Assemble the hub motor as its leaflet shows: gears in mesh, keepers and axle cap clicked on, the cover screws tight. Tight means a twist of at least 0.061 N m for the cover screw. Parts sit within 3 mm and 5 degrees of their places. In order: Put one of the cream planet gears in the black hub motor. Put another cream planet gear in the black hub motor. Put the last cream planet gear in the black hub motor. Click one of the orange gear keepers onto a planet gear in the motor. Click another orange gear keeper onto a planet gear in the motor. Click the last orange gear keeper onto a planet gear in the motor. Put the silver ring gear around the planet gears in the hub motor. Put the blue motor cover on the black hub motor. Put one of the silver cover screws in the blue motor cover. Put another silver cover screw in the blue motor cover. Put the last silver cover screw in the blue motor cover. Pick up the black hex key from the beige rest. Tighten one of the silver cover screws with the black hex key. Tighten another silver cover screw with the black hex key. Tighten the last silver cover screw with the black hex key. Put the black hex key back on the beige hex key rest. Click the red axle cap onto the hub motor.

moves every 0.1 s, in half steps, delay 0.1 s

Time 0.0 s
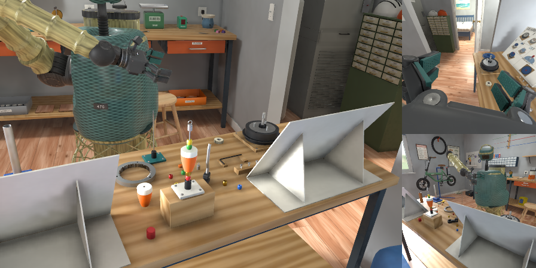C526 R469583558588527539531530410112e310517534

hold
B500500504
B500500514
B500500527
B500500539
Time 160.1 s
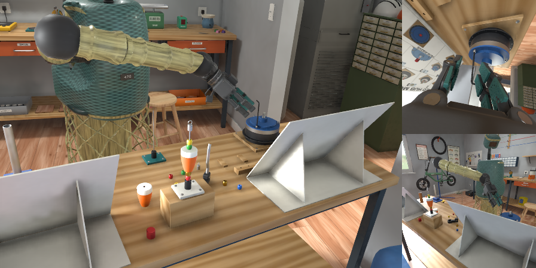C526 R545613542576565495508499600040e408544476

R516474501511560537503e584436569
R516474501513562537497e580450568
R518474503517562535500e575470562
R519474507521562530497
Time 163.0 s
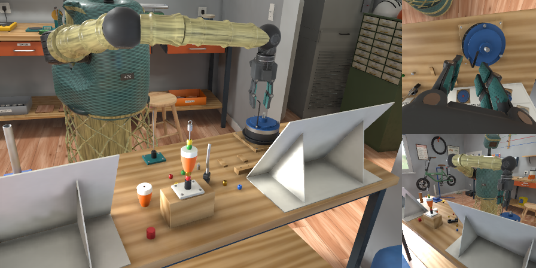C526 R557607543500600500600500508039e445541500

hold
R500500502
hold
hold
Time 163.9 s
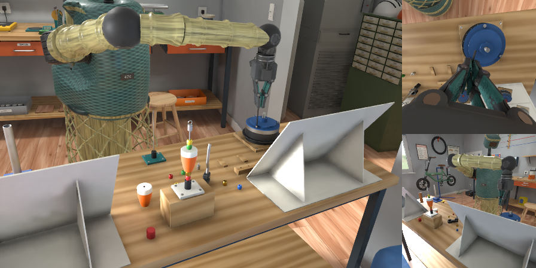C526 R556607543500600500600500508003e445540500

R501502482500524500500
R497502492500548500500
R494502500498574500500
R490502503498592500500
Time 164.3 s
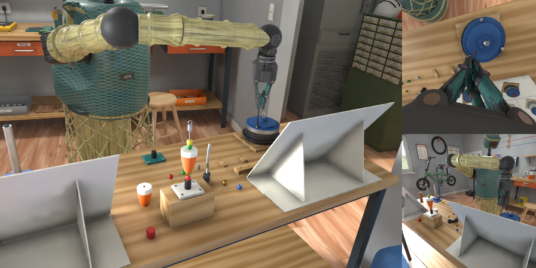C526 R557607541500600501600500495003e444540500

R490504503498598500500
R490504505500600500500
R493504507500600500500
R495504508500600502500
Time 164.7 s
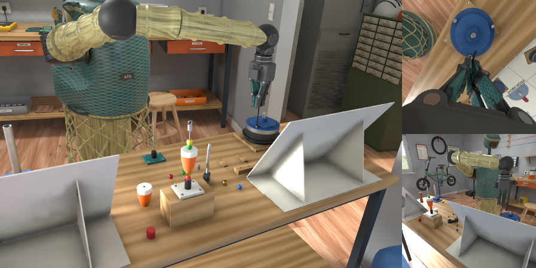C526 R554607542501600501567500425003e442533501

R497504508500600502500
R497504510500600502500
R499504510500600502500
R501504510500602502500
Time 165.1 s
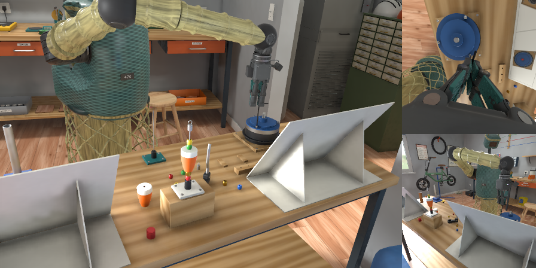C526 R554607543501600500506500400003e442526505

R503504510500602502500
R505506510500600500500
R507506507502600500500
R508506505502600500500
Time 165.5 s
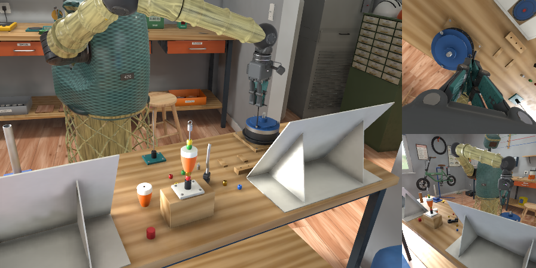C526 R554607546500600500427500432003e444518511

R510506505500600502500
R510506503500600500500
R510506501500600500500
R510506499500600500500
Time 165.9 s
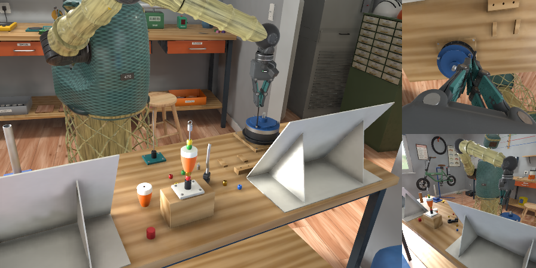C526 R556607546500600500400500492003e446511519

R510506497500600500500e512464553
R508506495500592500500
R504506498498558500500
R502506500498520502525
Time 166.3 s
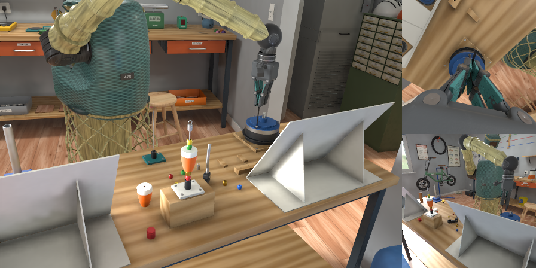C526 R558607546501600501423500564003e448503529

hold
hold
hold
hold
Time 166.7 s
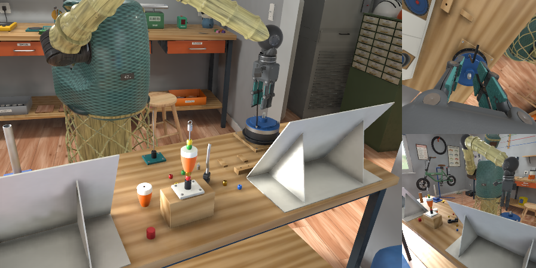C526 R559608545500600500435500576031e449503531

R500498500
hold
hold
hold
R491486493500456500536
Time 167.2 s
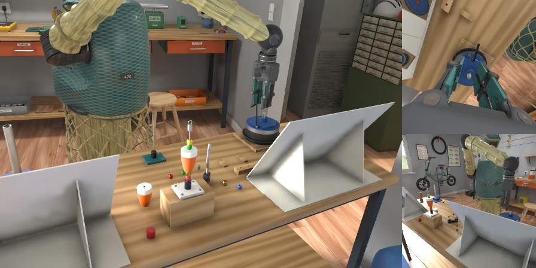C526 R559608546500600500434500576031e449503532

R485474485500410500500
R487474487500394500500
R496482496500394500500
R502492504500394500500
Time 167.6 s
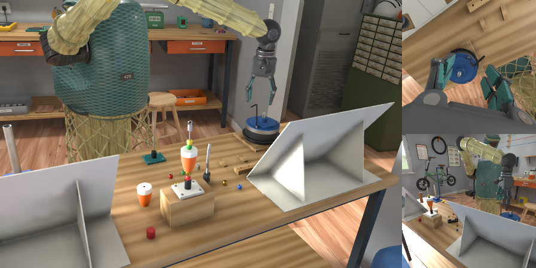C526 R556603543500600500402500521067e445506523

R502498502500396500500
R500500498500396502500
R500500498500396502500
R500502502500394500500
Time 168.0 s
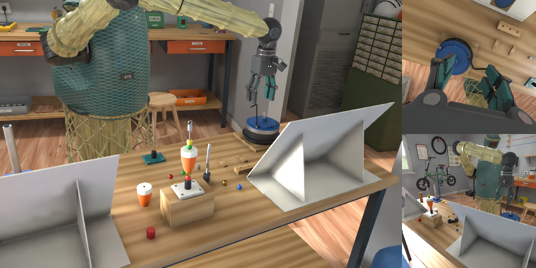C526 R556602543500600500412500452067e444515514

R500502502500394500500
R498500500500396500500
R500500500500396500500e501530482
R500500502500394500500
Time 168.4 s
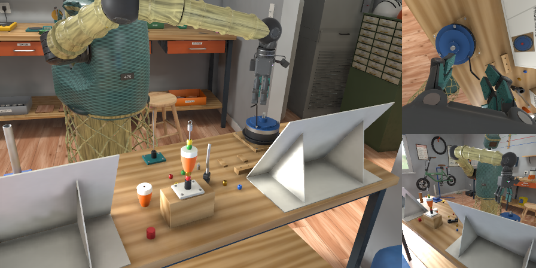C526 R556602543500600500484500401067e444524507

R500500502498394500500
R500502500498394500500
R500500500500396500500
R500500500500398500500
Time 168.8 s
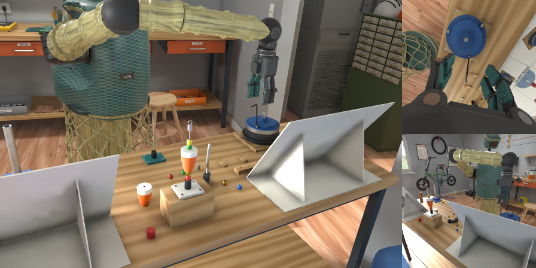C526 R556602544500600500553500415067e444531504

R500500500500398500500
R500500502500400500500
R500500500498400500500
R500500502498400500500
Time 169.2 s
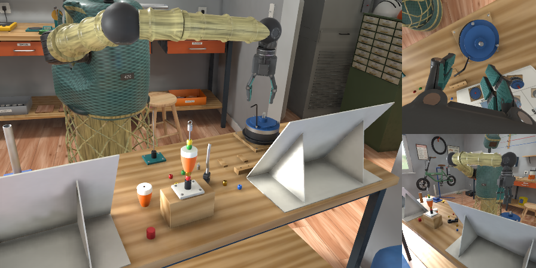C526 R557602543500600500597500477067e444538501

R500500502500400500500
R500500500500400500500
R500502500498400500500
R500500500498400500500
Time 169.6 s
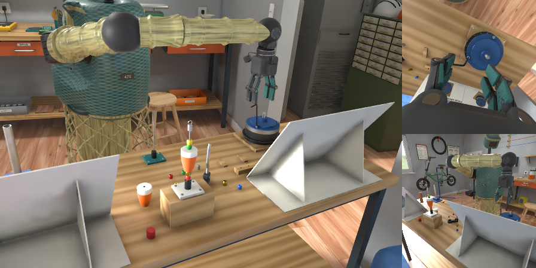C526 R557602543501600500580499560067e445543499

R500500500498400500500
R500504500500400500500
R498514500500400502500
R500520500498418500500
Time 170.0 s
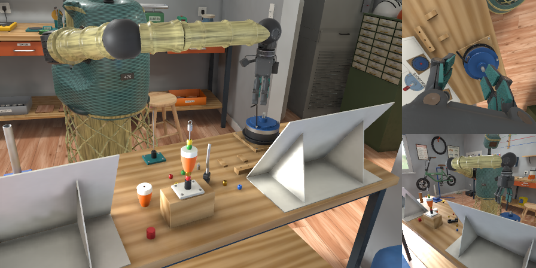C526 R556603543500600500515500599067e445548498

R500522502498460500500
R500516502500490500460
R500508500500500500460
R500502500500500500460
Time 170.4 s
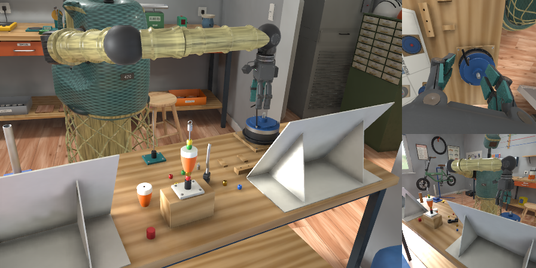C526 R557607544500600500487500599062e446552497

R500500500500500500460
R500500500500502500471
hold
R500498500500500500500
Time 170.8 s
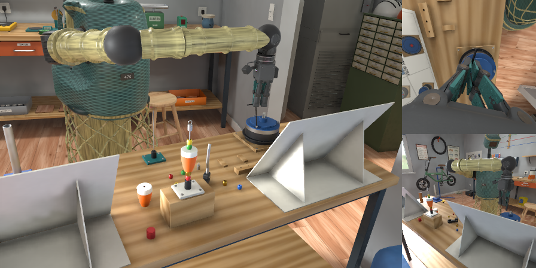C526 R557607543500600500488500599003e446552497

hold
hold
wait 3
R498498502
hold
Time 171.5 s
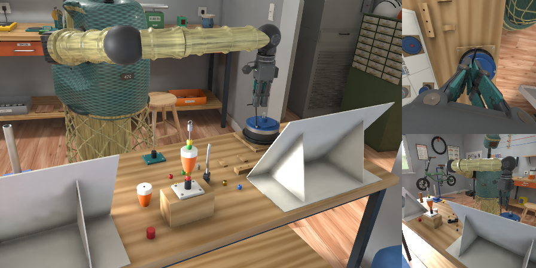C526 R557607543500600500488500599003e446552497

hold
R500498500
hold
hold
R510500503
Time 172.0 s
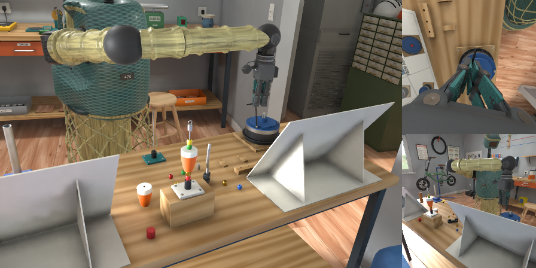C526 R556607544500600500488500599003e446552497

R518500505500502500500
R516502503500522500500
R508502497500548498500
R501502492500572498500
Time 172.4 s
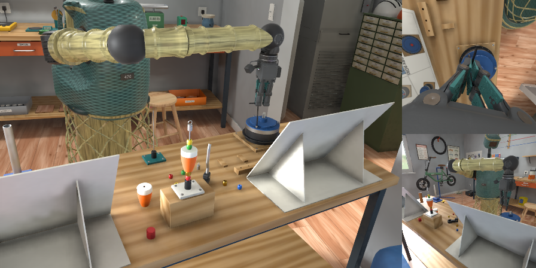C526 R559607544499600500495500600003e448551500

R497500490500592498500
R495500492500600498500
R495500492500600500500
R493502493502600500500
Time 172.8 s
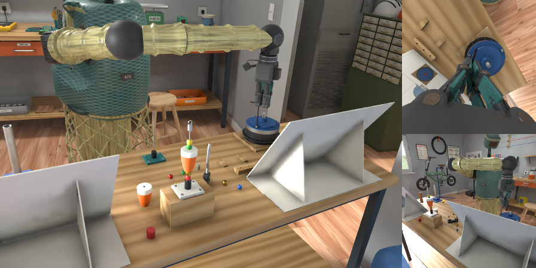C526 R559607542500600500549500587003e447548499

R492502495502602500500
R492502497500602500500
R490502499500600500500
R490502501500600500500
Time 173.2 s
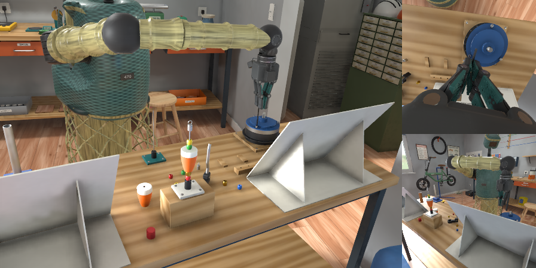C526 R557607541500600500596500528003e445543499

R490502501500602500500
R490502503502602502500e494482502
R492502505502600500500
R493502507500600500500
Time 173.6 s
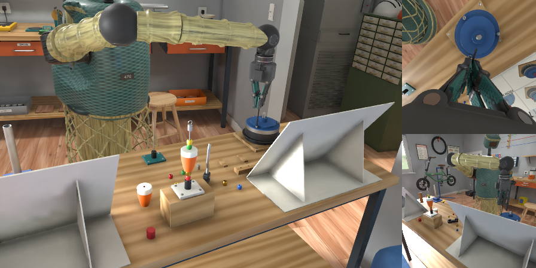C526 R555607541501600500588500453003e443538499

R493502509500602502500
R495502508500602502500
R499502508500600502500
R499502510500600502500
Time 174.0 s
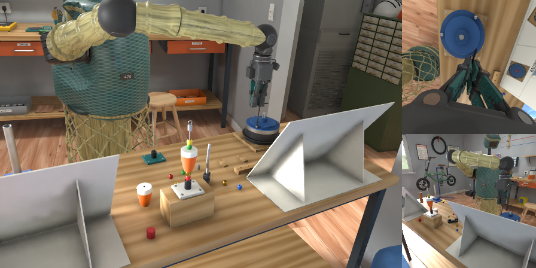C526 R554607543501600500530500404003e442531502

R501502510500604500500
R503502510500606500500
R505502510502606500500
R507502507502606500500
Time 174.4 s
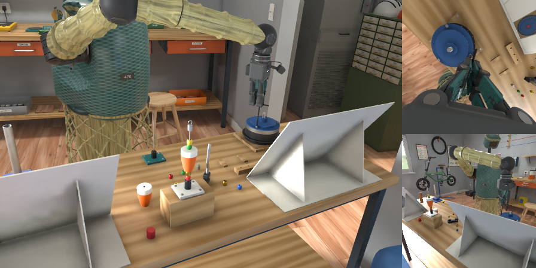C526 R554607545501600500453500412003e443523507

R509502507500606500500
R510502505500606500500
R510502503500606500500
R510502501500606500500
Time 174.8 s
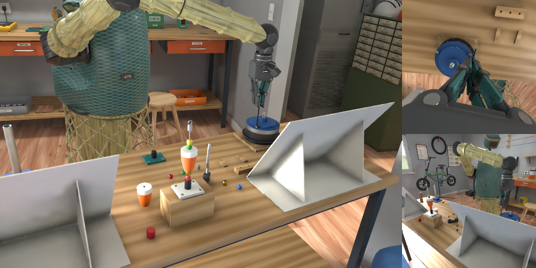C526 R556607546500600500401500484003e445516514

R510502497500606500500
R510502495500604500500e512464549
R509502493500604500500e510462551
R508502495500596500500
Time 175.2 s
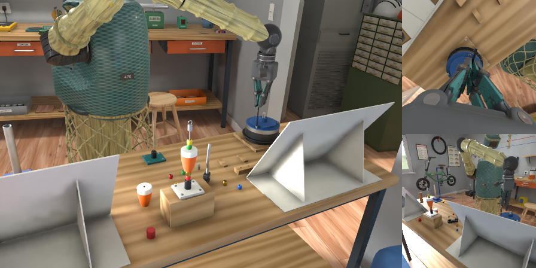C526 R558607546500600500420500561003e448508524

R504502496500556500500
R500502498500518500525
hold
R500500500
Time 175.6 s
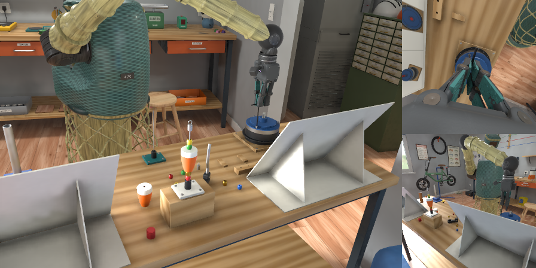C526 R559607545500600500456500590011e449504530

hold
hold
hold
hold
R498498500498492500536
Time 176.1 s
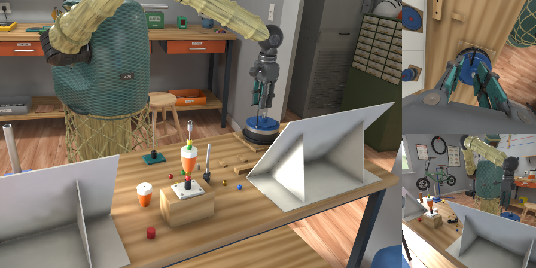C526 R559608545500600500455500589031e449504530

R492486495498454500500
R483474489500416500500
R485474491500398500500
R496482496500394500500
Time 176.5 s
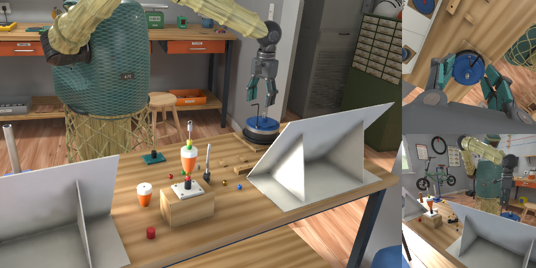C526 R557604543501600500421500562067e446505525

R502492502500394502500
R502500502500396502500
R500500500500396500500
R498500500500396500500
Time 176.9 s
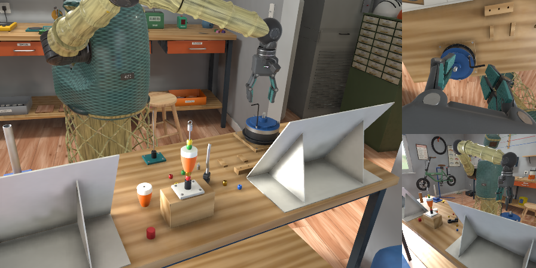C526 R557602544500600500401500485067e444514515

R498500502498394500500
R500502502498394500500
R500500500500396500500
R500500500500396500500
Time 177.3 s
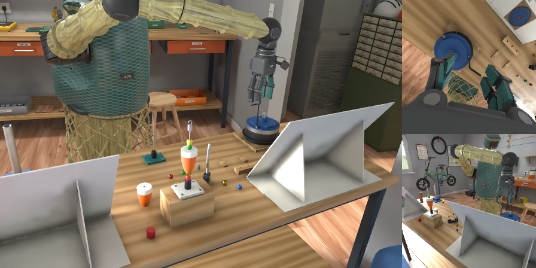C526 R556602544500600500443500418067e444522509

R500500500500394500500
R500500502500394500500
R500500500500396500500
R500500500498396500500
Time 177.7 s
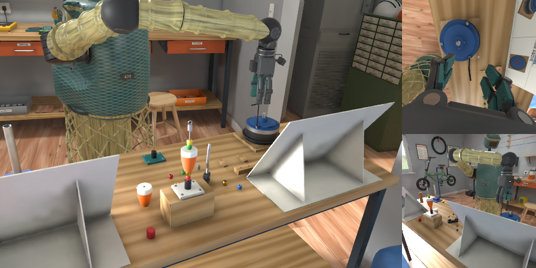C526 R556602544500600500521500402067e444530504

R500500500498398500500
R500500502500398500500
R500502500500398500500
R500500500498400500500
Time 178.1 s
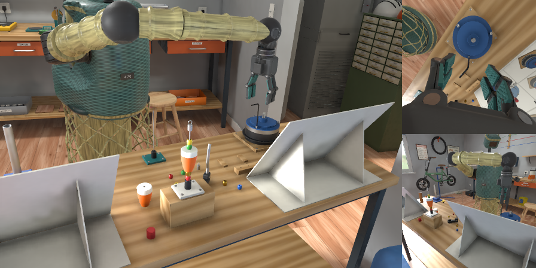C526 R556602544501600500584500446067e444537501

R500500502498400500500
R500500502500400502500
R500502500500400502500
R500500500500400500500
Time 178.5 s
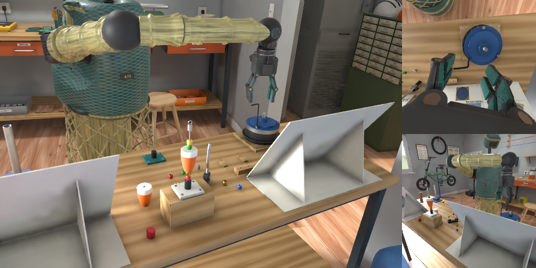C526 R556602544500600500598500520067e445542499

R500498500498400500500
R500500502498400500500
R500506502500400500500
R500514500500400500500
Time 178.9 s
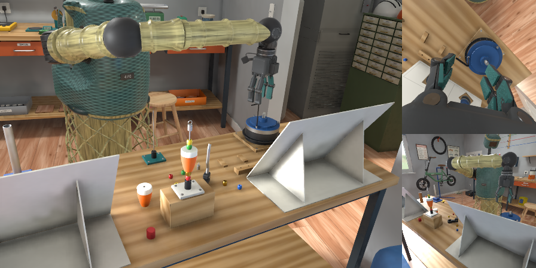C526 R557602544500600500564500577067e446547498

R500520500500420500500
R500522500500460500500
R500518500500490500460
R500508500500500500460
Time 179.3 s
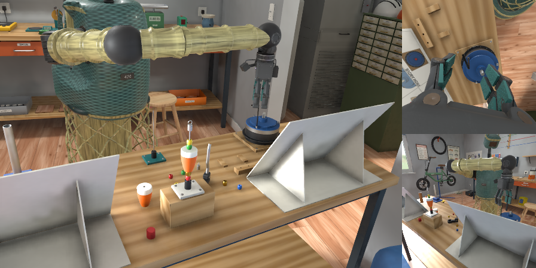C526 R557607544500600500512500599067e446552497

R500502500500500500460
R500500502500500500460
R500500502500500500474
R500498500
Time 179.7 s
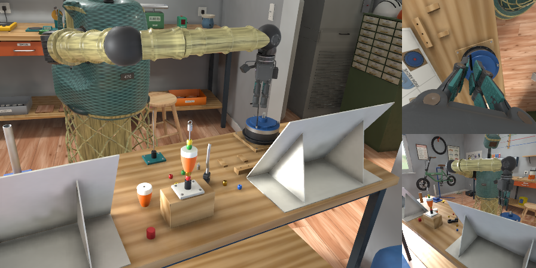C526 R557607544500600500512500599012e446552497

hold
hold
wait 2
R510498499
R520500498500504498500
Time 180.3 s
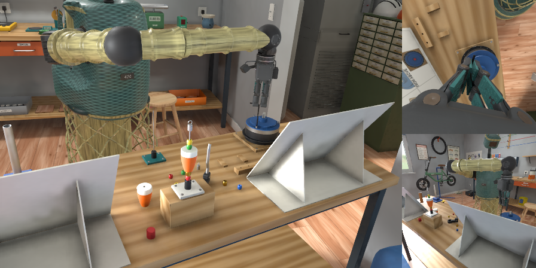C526 R557607544500600501512500599003e446552497

R516500499498524498500
R506500496498550498500
R498500494500574498500
R495500490502592498500
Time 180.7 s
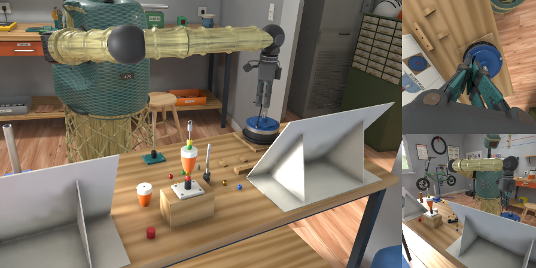C526 R559607543499600500531500595003e448551499

R493500493500600500500
R494502495500600500500
R492502497500602500500
R490502497502602500500
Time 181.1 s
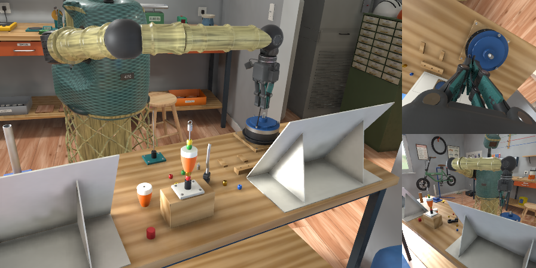C526 R558607541500600500587500549003e446547499

R490502499502600500500
R490502501500602500500e492484499
R490502503500602500500
R492502503500602500500
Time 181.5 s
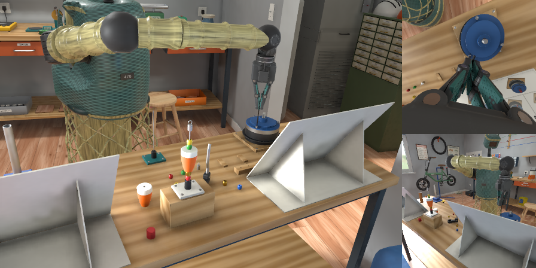C526 R556607541500600500599500483003e444543498

R492502505500602500500
R493502507500600502500
R495502508500600502500
R497502508500602500500
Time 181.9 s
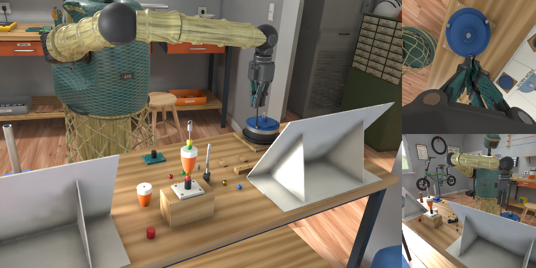C526 R554607542501600500550500413003e443537499

R497502508500602500500
R499502510502602502500
R501502510502602502500
R503502510500602502500
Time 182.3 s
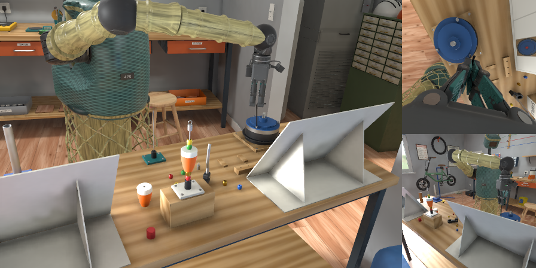C526 R554607544501600500484500401003e443530503

R505502510500602502500
R507502507500602502500
R509502507502600500500
R508502505500600500500
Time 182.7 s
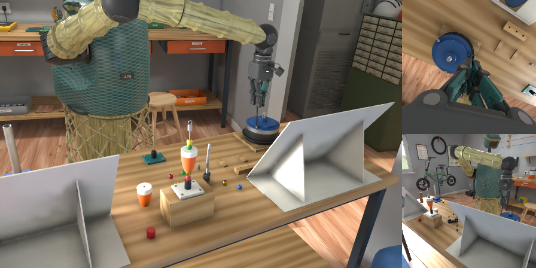C526 R555607546500600500413500450003e444522509

R510502503500602500500
R510502501500602500500
R510502499500602500500
R510502495500602500500
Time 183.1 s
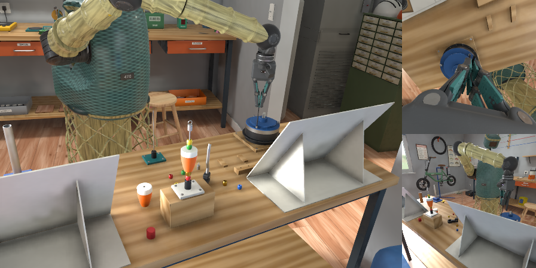C526 R557607546500600500403500525003e446515516

R508502495498600500500
R505502494498594500500
R504502496498558500500
R502502498500520502525
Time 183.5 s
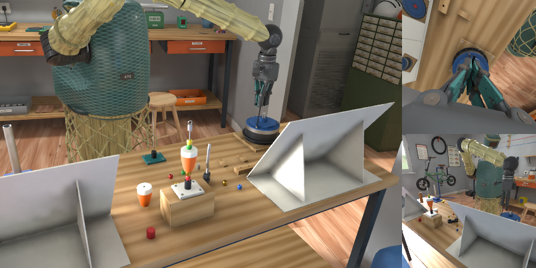C526 R559607546501600500440500580003e448508524

R500502498
hold
hold
hold
